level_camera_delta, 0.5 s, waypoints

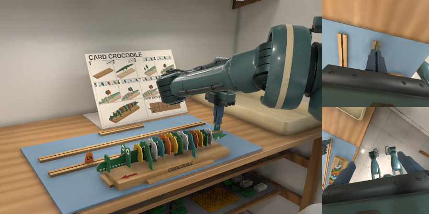R 524 139 1003, 0 100 0, 97 0 -24, 110. L 232 413 1136, 1 100 0, 58 0 -82, 3. Base. Camera 469, 1 31 95, 100 -4 0

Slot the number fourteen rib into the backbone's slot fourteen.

L498463495500491500498
